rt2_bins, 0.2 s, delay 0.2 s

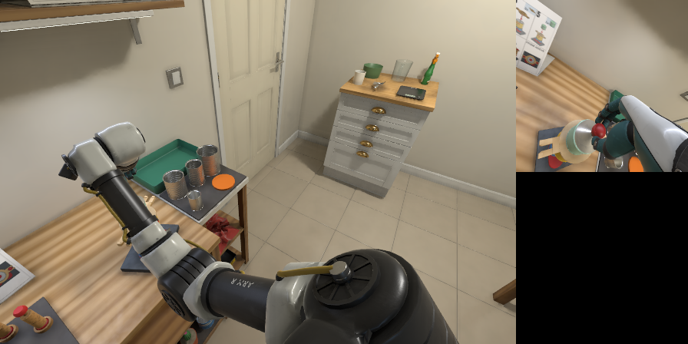R 620 -192 1059, 0 1 -100, 100 -3 0, 22, tips 15 28 124, 24 65 126, 7 66 126, -10 42 61, -22 41 55. Base. Head -51 39. Camera 53 -69 1510, 48 -60 -64, -78 -63 1

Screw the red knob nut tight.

0 128 127 129 129 128 47 236 129 127 128 128 128 128 128 129 128 128 128 128 128 128 128 128 128 128 128 128
